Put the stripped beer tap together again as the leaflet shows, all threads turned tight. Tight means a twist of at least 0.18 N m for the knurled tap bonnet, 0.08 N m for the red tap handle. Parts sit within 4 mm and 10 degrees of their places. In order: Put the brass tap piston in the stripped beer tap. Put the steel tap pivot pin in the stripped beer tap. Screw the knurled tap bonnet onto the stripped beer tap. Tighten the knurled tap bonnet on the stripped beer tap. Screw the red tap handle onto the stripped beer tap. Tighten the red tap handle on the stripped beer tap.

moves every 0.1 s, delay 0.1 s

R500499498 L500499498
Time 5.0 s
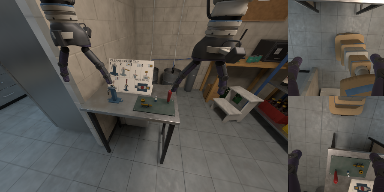C537 R542540315500600500401500510126t500426646i500574647e562478261 L452534320500600500599500490126t500575646i500426647e431474268 E506537

R500498498 L500498498
R500494498e498497503 L500494498e502495499
R501489498e499492503 L501489498e501488497
R501484498e499487503 L501484498e500483497
R500480498e497484503 L500480498e501480498
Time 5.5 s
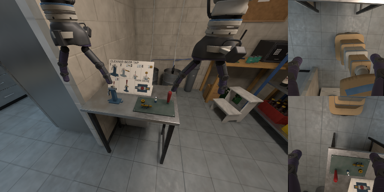C537 R542540315500600500401500510126t500426646i500574647e561479261 L452534320500600500600500490126t500575646i500426647e431475267 E506537

R500476499e494481502 L500475499e504478497
R500473499e491481500 L500472499e508479498
R501474499e492480500 L500474499e507480501
R500476498e495481501 L501476498e505481504
R500478498e497481502 L501478499e503481503
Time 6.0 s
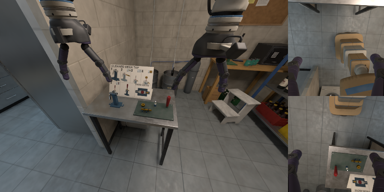C537 R542538316500600500401500510126t500426646i500574647e559480262 L452532321500600500600500490126t500575646i500426647e433474266 E506537

R501478498e498481502 L500478499e502480502
R501478498e498481502 L500478498e502481503
R500478498e497481502 L500477498e503481503
R500477498e497480502 L500476498e503480502
R500479498e500481503 L500479499e500479501
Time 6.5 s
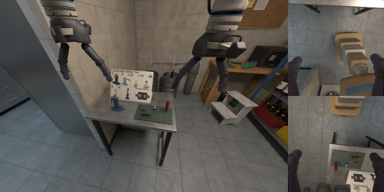C537 R542538316500600500401500510126t500426646i500574647e558481262 L452532322500600500599500490126t500575646i500426647e434475267 E506537

R501479498e500481503 L501479499e501479501
R501479499e498481502 L501478498e502480502
R501478499e498480502 L501477498e502480502
R500477498e497480501 L500477498e503481503
R500477498e498481502 L500477498e502480502
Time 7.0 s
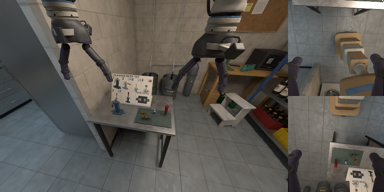C537 R542539316500600500401500510126t500426646i500574647e558481263 L452532322500600500600500490126t500575646i500426647e434475267 E506537

R500478498e499481503 L500478498e501480502
R501478498e498480502 L500477498e502480502
R501478498e498480501 L501478499e503480502
R500478498e499480502 L501478499e502479502
R500480498e501481503 L500480498e499479500
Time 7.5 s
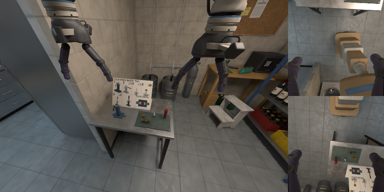C537 R542539317500600500401500510126t500426646i500574647e558481263 L452532322500600500600500490126t500575646i500426647e434475267 E506537

R501483498e505482504 L500483498e495479499
R501487497e506485504 L500487498e495483501
R500492498e502492503 L501491498e498491502
R501497498 Le501498502
L500498498
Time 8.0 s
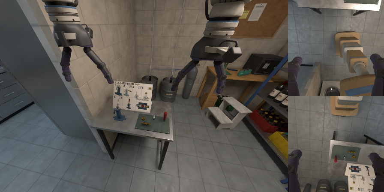C537 R542541317500600500401500510126t500426646i500574647e560480264 L452534322500600500599500490126t500575646i500426647e432474267 E506537

hold
hold
hold
B502502501
R500499498 B505505503
B510509506
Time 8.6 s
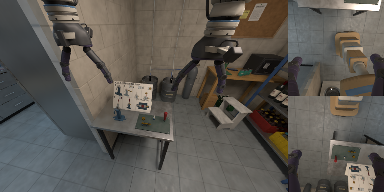C537 R542540317500600500401500510126t500426646i500574647e560480264 L452534322500600500599500490126t500575646i500426647e432473267 E506537

B515515508
B519520511
B523523514
B528527516
B532531518
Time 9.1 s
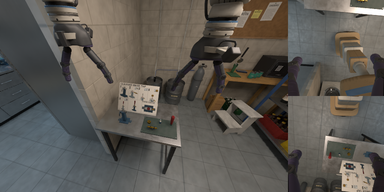C537 R542540317500600500401500510126t500426646i500574647e561481262 L452534323500600500600500490126t500575646i500426647e433474266 E506537

B534534520
B537538522
B538539522
B541541523
B542542524
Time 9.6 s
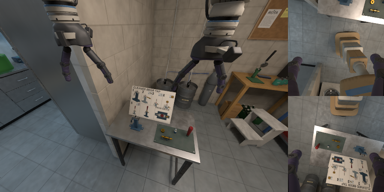C537 R542540317500600500401500510126t500426646i500574647e562480261 L452534322500600500600500490126t500575646i500426647e434473265 E506537

B542543525
B541542524
B542542524
B539539523
B538538522
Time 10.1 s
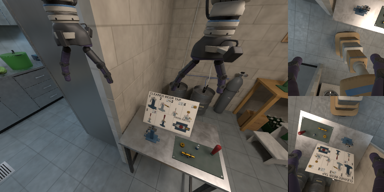C537 R542540317501600500401501510126t500426646i500574647e562480260 L452534322500600500600500490126t500575646i500426647e434473264 E506537

B536536521
B533534519
B529529517
B527526515
B521521512
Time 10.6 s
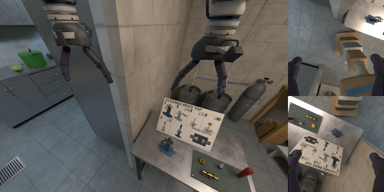C537 R542540316501600500401501510126t500426646i500574647e562480261 L452534322500600500599500490126t500575646i500426647e433473264 E506537

B517517510
B513513508
B508508505
hold
hold
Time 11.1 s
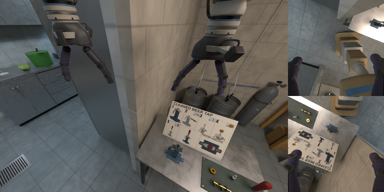C537 R542540316501600500401501510126t500426646i500574647e561480262 L452534322500600500599500490126t500575646i500426647e432473265 E506537

hold
hold
hold
hold
L500499499
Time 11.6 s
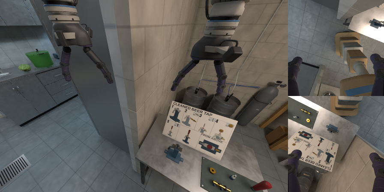C537 R542540317500600500401500510126t500426646i500574647e560480264 L452534322500600500599500490126t500575646i500426647e432473267 E506537

hold
hold
hold
E498501
E482507
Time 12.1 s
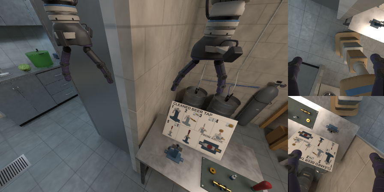C537 R542540317500600500401500510126t500426646i500574647e560480264 L452534322500600500600500490126t500575646i500426647e432473266 E506537

E454518
E420530
E392541
E377547
E379546
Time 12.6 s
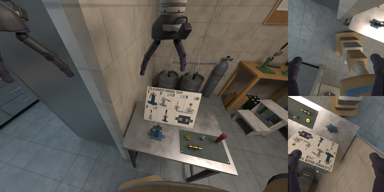C545 R508537328500600500403500475126t500426646i500574647e544477284 L422531302500600500597500525126t500575646i500426647e423470243 E485545

E398539
E430526
hold
hold
hold
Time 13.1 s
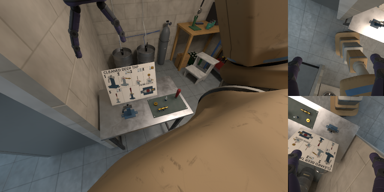C554 R466534326500600500423500436126t500426646i500574647e516474301 L398528265500600500577500564126t500575646i500426647e424467212 E460554

hold
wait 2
R503501499t500501500i500499500
R508510501500497500500t500512500i500488500
R515520503500494500500e522501529
R522530506500491500500t500510499i500490499e532501534
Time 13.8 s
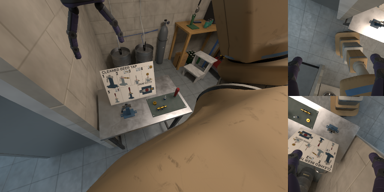C554 R466536326501600500425501434124t500429647i500570647e517474305 L398528265500600500576500564126t500575646i500426647e424467212 E460554

R527538507500489501500t500507499i500490499e534505535
R528541507500488501500t500506500i500489500e531511535
R529544507500487500500t500506500i500488500e526516534
R529544506500487500500t500506500i500488500e523518531
R529544506500487500500t500507500i500488500e521519527
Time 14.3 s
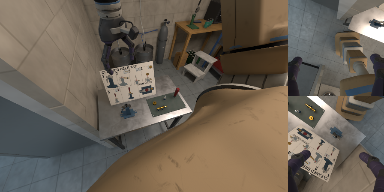C554 R478557330500600501440501420091t500444646i500551647e534478323 L398528265500600500576500564126t500575646i500426647e424467211 E460554

R528543507500488500500t500508500i500488500e518520523
R528543507500488500500t500508500i500488500e516522523
R529544507500487500500t500508500i500488500e516529526
R529543507500487500500t500508500i500488500e516532525
R529544507500487500500t500509500i500489500e517537524
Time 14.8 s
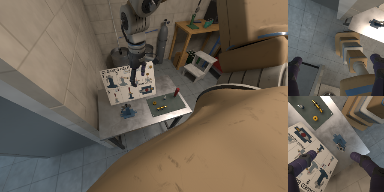C554 R494582334500600500460500408061t500456646i500534647e545491337 L398528265500600500576500564126t500575646i500426647e424467211 E460554

R528543507500488500500t500512500i500495500e517538521
R528543507501488500500t500512500i500496500e517537517
R529544507501487500500t500512500e520540515
R528544506501487500500t500502499i500493498e522539512
R528543506501488500500t500509497i500482494e523540508
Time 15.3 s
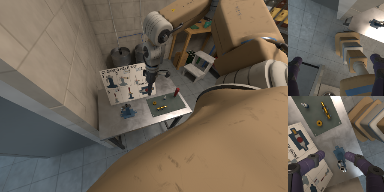C554 R509607339500600500484500401034t500473646i500524647e555511347 L398528265500600500576500564126t500575646i500426647e424467211 E460554

R528543507501488500500t500504499i500495499e523541504
R528543507500487500500t500511498i500490497e523539500
R528544507500487501500t500499502i500510503e525536497 Le501501503
R528544507501487501500t500497502e522530495
R528544507501487500500i500510503e519528494
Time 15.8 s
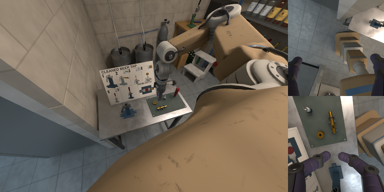C554 R524631343500600499508499400014t500482644i500512644e568532349 L398527265500600500576500564126t500575646i500426647e424467211 E460554

R527543507501488500500e516527493
R527540508501490501500e514520493
R527535507501492501500e513517493
R523525506501495501500e512514493
R516515504
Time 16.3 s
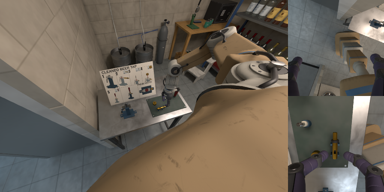C554 R540655347501600499528499404028t500477646i500522647e577545345 L398528265500600500576500564126t500575646i500426647e423467211 E460554

R507506502
R502501499
hold
hold
hold
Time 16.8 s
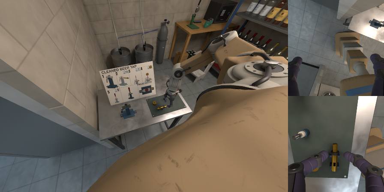C554 R544660349500600500530500405028t500477646i500522647e579547344 L398528265500600500576500564126t500575646i500426647e423467211 E460554

hold
R499497498
hold
R499497498
hold
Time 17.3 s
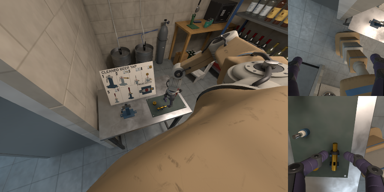C554 R544659349500600500530500405028t500477646i500522647e579547344 L398528265500600500576500564126t500575646i500426647e423467211 E460554

hold
hold
R499507499
R498516499
R498520499
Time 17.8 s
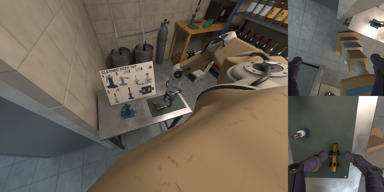C554 R543662349500600500530500405028t500477646i500522647e578548344 L398528265500600500576500564126t500575646i500426647e423467211 E460554

R499521499
R500518499
R500513499
R500506498
hold
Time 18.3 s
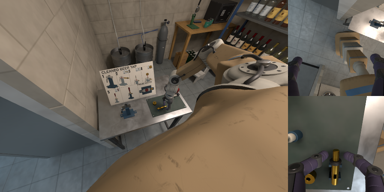C554 R543672349500600499530499405028t500477646i500522647e573555344 L398528265500600500576500564126t500575646i500426647e423467211 E460554

hold
hold
Rt500505500i500495500
hold
Rt500505500i500495500
Rt500505500i500495500
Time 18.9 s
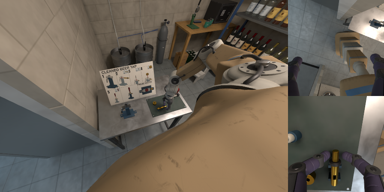C554 R543672349500600500530500405020t500482646i500518647e573555344 L398528265500600500576500564126t500575646i500426647e423467211 E460554

Rt500505500i500495500
Rt500505500i500495500
Rt500505500i500495500
Rt500504498i500494497
Rt500513493i500480490
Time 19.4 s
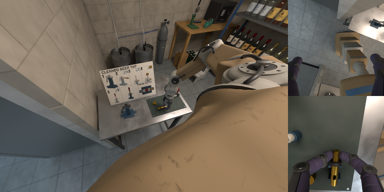C554 R543672349500600500530500405010t500487647i500514647e573555344 L398528265500600500576500564126t500575646i500426647e423467211 E460554

Rt500522488i500468481
R499493499t500524487i500466479
R499483499
R491477498500501501500
R475475497500500502500
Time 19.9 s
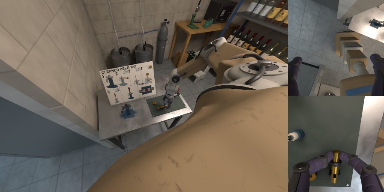C554 R543668349500600500529500404006t500489645i500512646e574553344 L398528265500600500576500564126t500575646i500426647e423467211 E460554

R463475497499500502500
R455475497499500502500
R453477497499500502500
R451476497499499503500e468491509
R454477496499499503500
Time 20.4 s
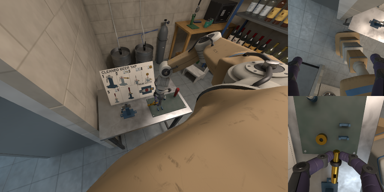C554 R521655348495600499529500404006t500489645i500512646e567549347 L398528265500600500576500564126t500575646i500426647e423467211 E460554

R455479496499500503500
R460484494
R466491493500500501500
R474497492
R479499493500500501500
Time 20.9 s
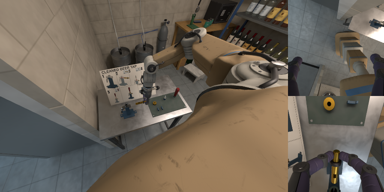C554 R499648346492600498530500405006t500489645i500512646e551546350 L398528265500600500576500564126t500575646i500426647e424467211 E460554

R486499494
hold
hold
hold
hold
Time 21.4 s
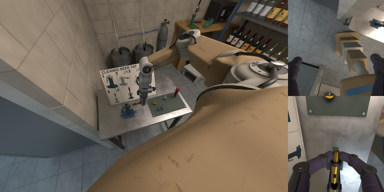C554 R495648345491600498530500405006t500489645i500512646e545548349 L398528264500600500576500564126t500575646i500426647e424467211 E460554

hold
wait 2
R499498498500499501500
R497498498500498501500
R496498498500498501500
R495498498
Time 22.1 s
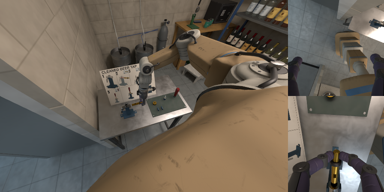C554 R494648344491600497532500405006t500489645i500512646e545548349 L398528265500600500576500564126t500575646i500426647e424467211 E460554

R495498497
R495498496
R495498497
R495498497
R495498497
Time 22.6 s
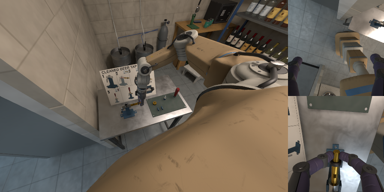C554 R491648344490599497532501405006t500489645i500512646e543548349 L398528265500600500576500564126t500575646i500426647e424467211 E460554

R495498497
R495498497
R495498497
R495498497
R495498497
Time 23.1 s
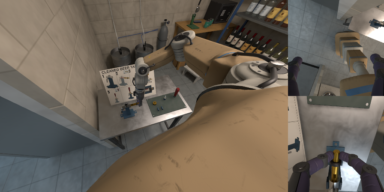C554 R488648343490599497532501405006t500489645i500512646e541548349 L398528265500600500576500564126t500575646i500426647e424467211 E460554

R495498497
R495498497
R496498497
R495498497
R495498497
